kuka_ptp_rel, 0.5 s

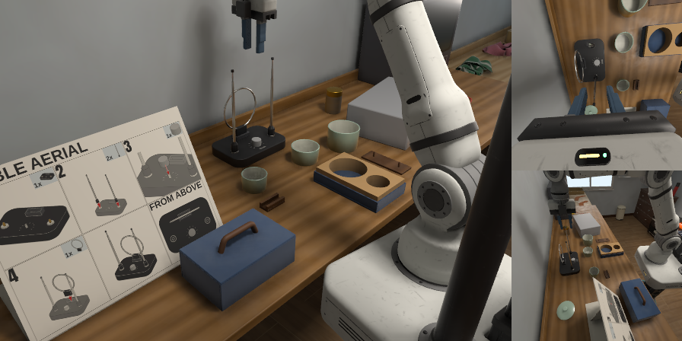R joints 0 30 66 0 83 81, 667 5 316, 1 0 -100, -99 -17 -1, 36. Torso joints 536. Camera -292 651 652, 71 -48 -52, -56 -83 0

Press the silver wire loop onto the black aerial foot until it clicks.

PTP_REL {A1 0.04, A2 -2.14, A3 2.17, A4 -0.01, A5 -0.37, A6 -0.05}
